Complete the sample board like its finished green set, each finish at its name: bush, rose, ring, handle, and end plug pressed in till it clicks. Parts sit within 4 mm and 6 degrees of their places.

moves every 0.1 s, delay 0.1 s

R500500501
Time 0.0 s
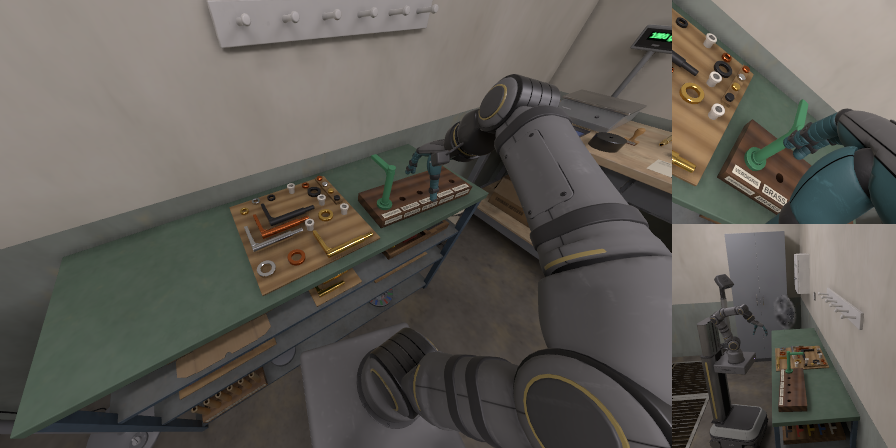C547 R547579350500600500474500597080t513490603i518589604m503590605e549557252

R500497501
R500491501e500491500
R500482501e500482500
R500473501e500474501
R500467501e499472502
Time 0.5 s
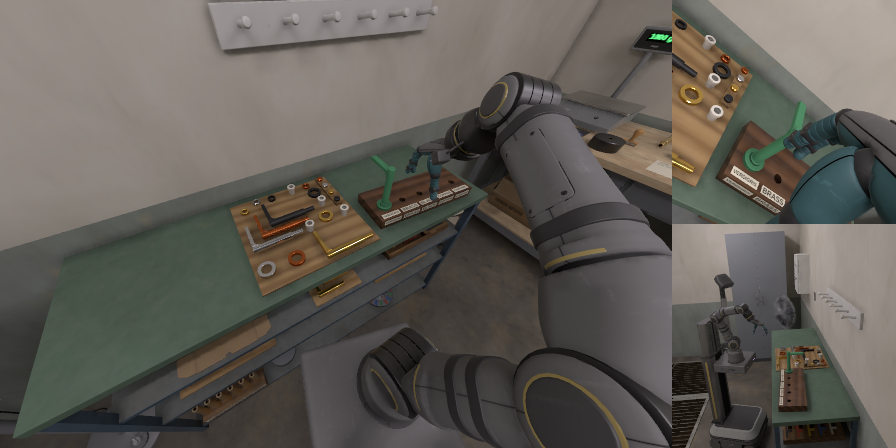C547 R548575350500600500473500596080t513490603i518589604m503590605e550553252

R500469501e499472501
R500471501e500473501
R500474501e500473500
R500477501e501474499
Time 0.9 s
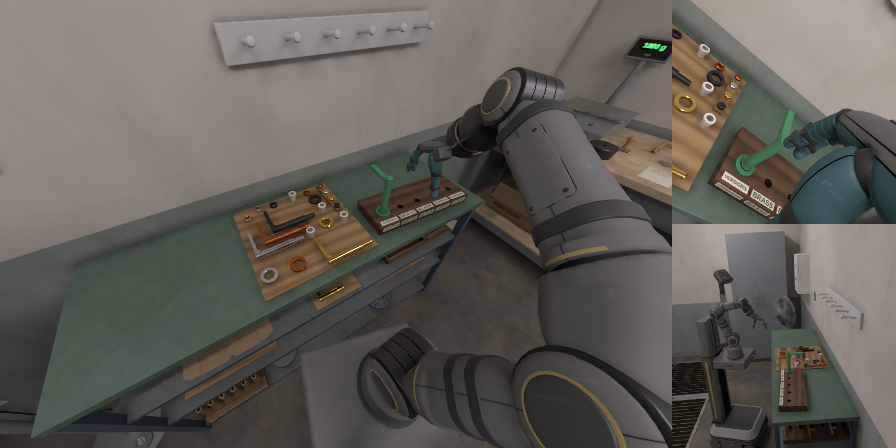C547 R546571351500600500474500596080t513490603i518589604m503590605e548551254

R500483501e501477498
hold
hold
hold
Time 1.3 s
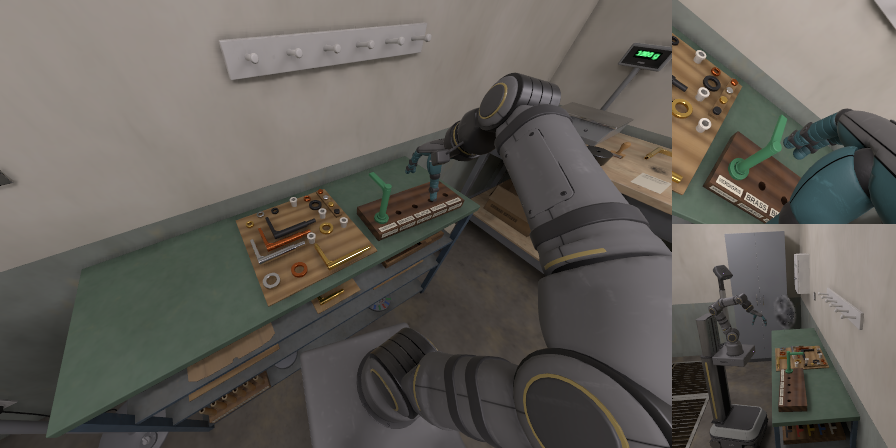C547 R548578351500600500473500596080t513490603i518589604m503590605e551556253

hold
R494504508t500502501i500498501m500498500
R486510516t500507501i500493501m500492500
R476518526t500511501i500489501m500488500
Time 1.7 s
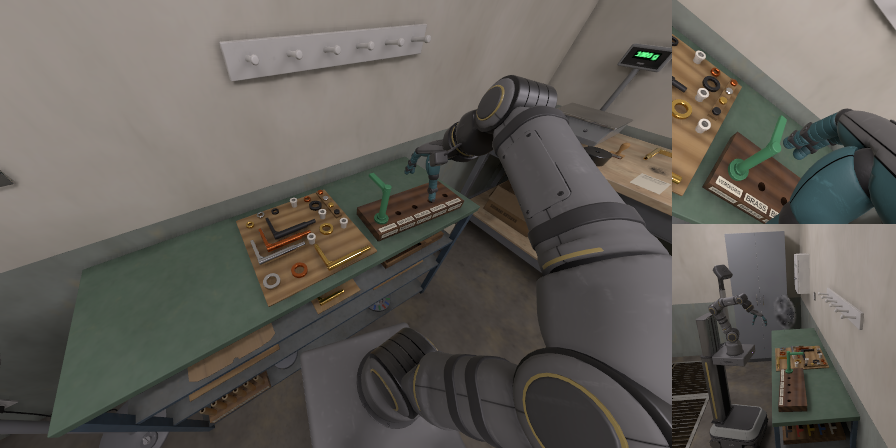C547 R550570349500600500474500597080t513491604i518588605m503589605e552547250

R468525534t500513500i500488500m500488500
R464530538t500512500i500489500m500488500
R464534540t500504500i500498500m500498500
R465538541t501515500i500490500m500493500
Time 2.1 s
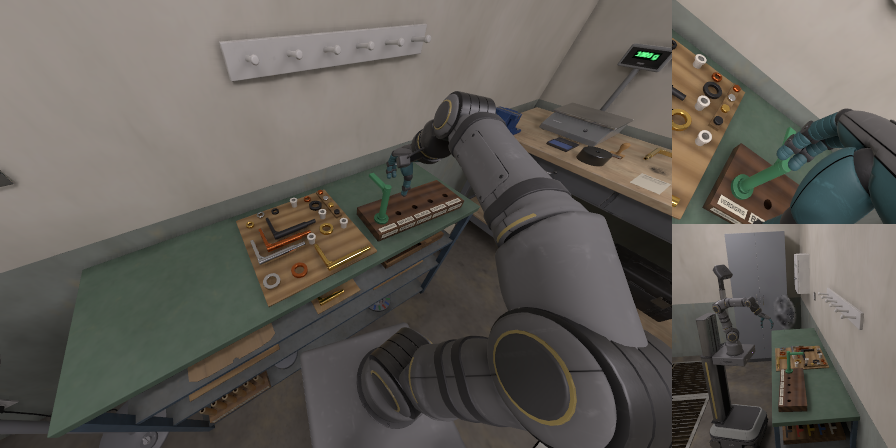C547 R539578359500600500474500597055t513505604i518573605m503574605e549544257

R467541540t500503500i500497500m500497500
R470544540t500511499i500494499m500496499
R472546538t499496500i500502500m500499500
R475549537i500502500
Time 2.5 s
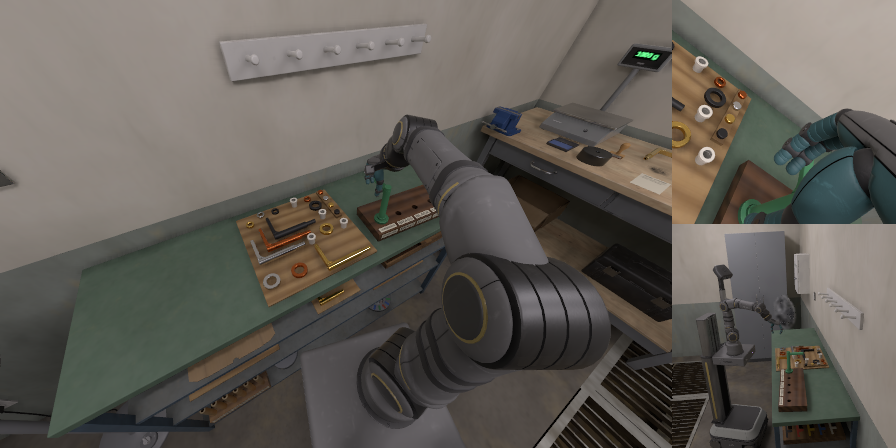C547 R529591372500600499474501597042t513514604i518568605m503570605e541542268

R478551536
R481553535
R483554534
R485556533
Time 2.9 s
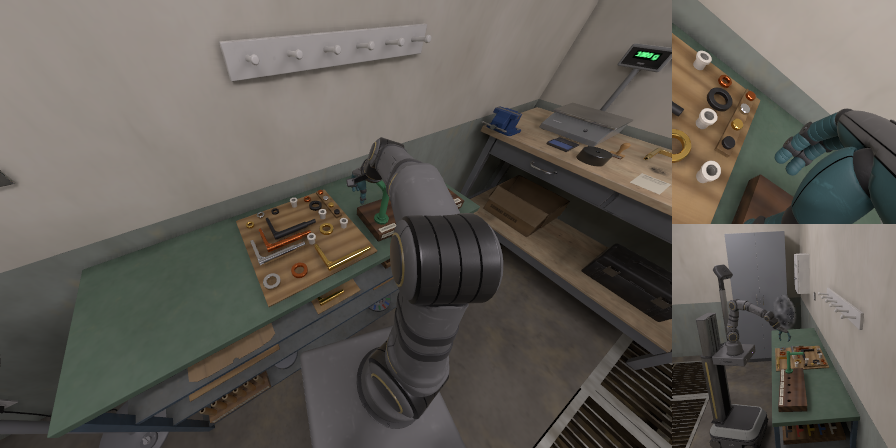C547 R521608384500600499474501597049t512509605i518570605m503570605e531543282

R486557532
R487557531
R487556531
R488554527
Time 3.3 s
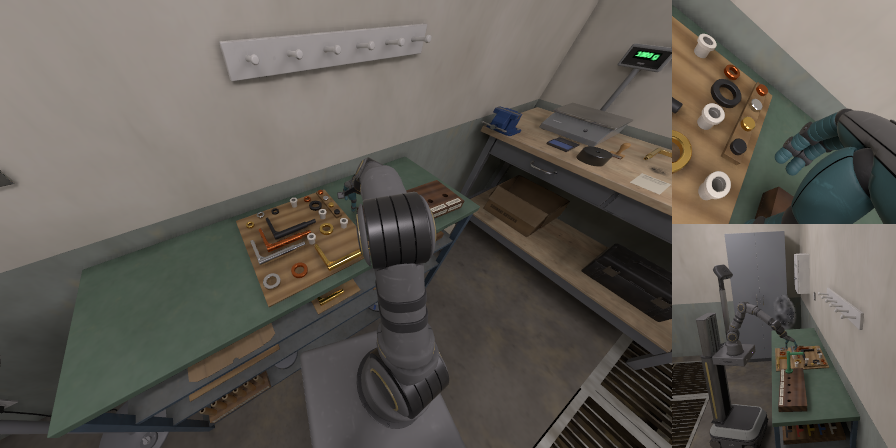C547 R516627394500600499474501597049t512509605i518570605m503570605e523549296

R490551522
R494543515
R497533508
R499520504
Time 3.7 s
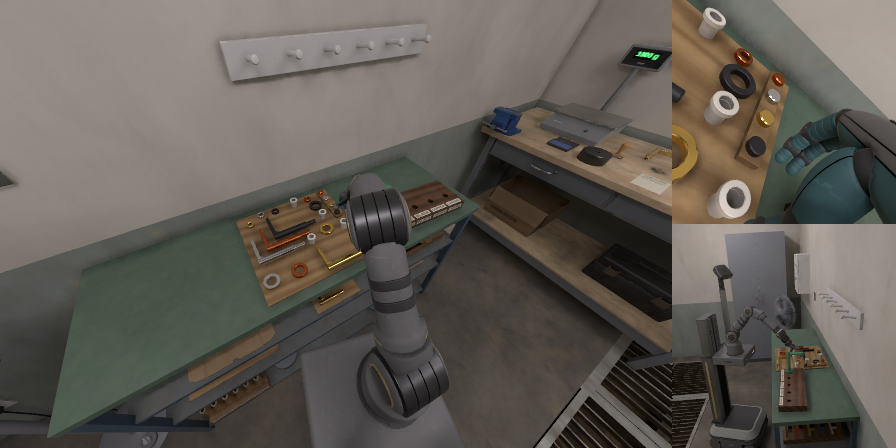C547 R513643401500600499474501597049t512509605i518570605m503570605e520557308

hold
hold
hold
hold
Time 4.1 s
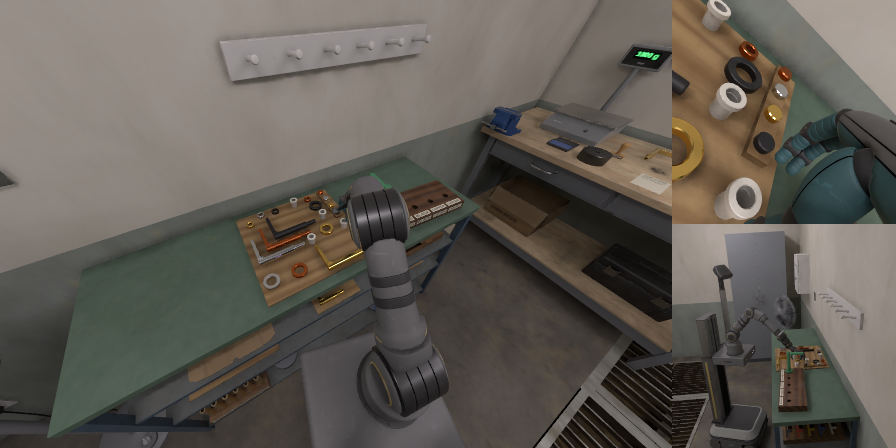C547 R513647402500600500474500597049t512509605i518570605m503570605e521559311

R499508500t500505500i500495500m500495500
R498516500
R498521500i500495500m500495500
R499521501t500504500i500495500m500495500
R499517500t500504500i500495500m500495500
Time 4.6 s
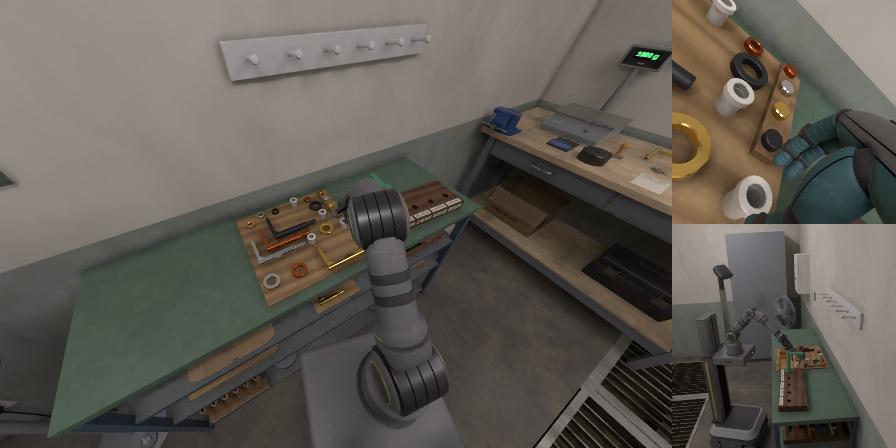C547 R512651402500600500474500597040t512513605i518566605m504565605e521560312

R500511501t500504500i500495500m500495500
R500506500t500505500i500495500m500495500
Rt500505500i500495500m500495500
Rt500505500i500495500m500495500
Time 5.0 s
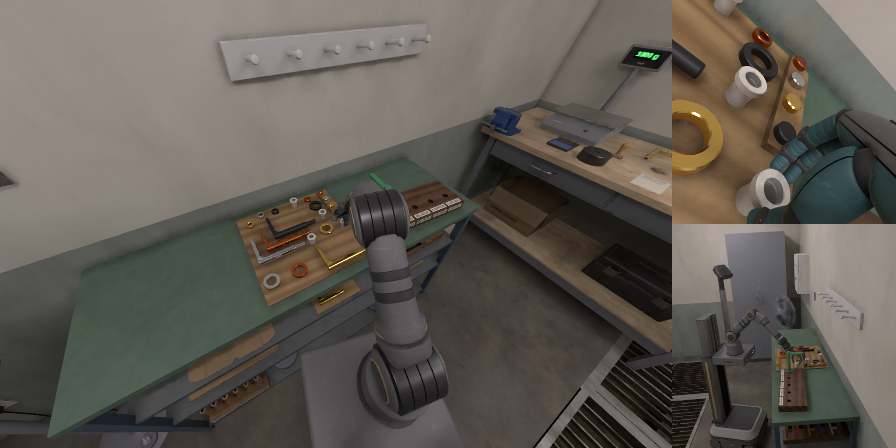C547 R512655402500600500474500597030t512517605i518560605m504559605e522562314

Rt500503499i500498499m500499499
Rt501510498i500495499m500498499
Rt501516496i500491497m500496498
Rt502517495i499490497m500495498
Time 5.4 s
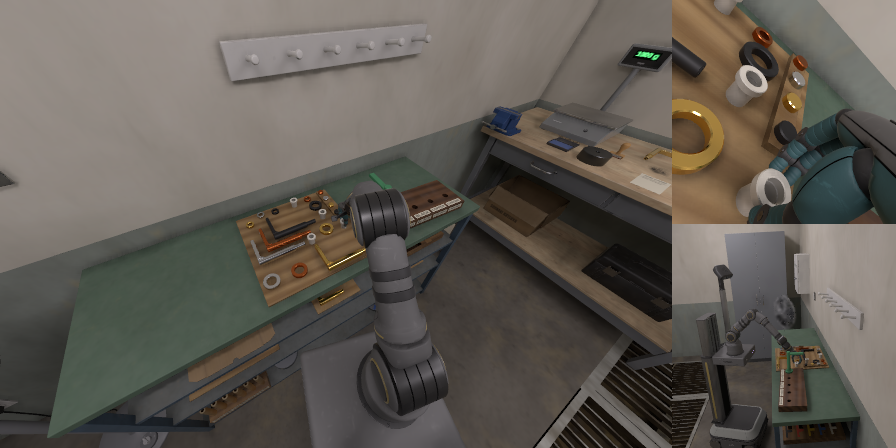C547 R512656402500600500474500597026t513519605i518558605m503558605e522562314

R501498500t501517495i499489497m500493498
R501490500t501514497i499491498m500494499e493497495
R503479499t501511498i500492499m500495499e493492490
R511472494500499500500i500492498
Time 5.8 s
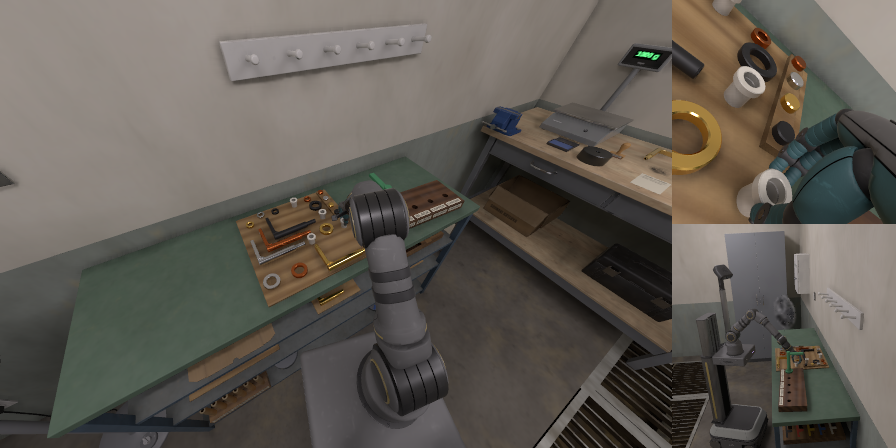C547 R512654402500600500474500597025t513520604i517557605m503557606e522562314

R522470488500498500500
R536475480499496500500t501512497
R546482474499495500500
R552488470500494500500t501514497
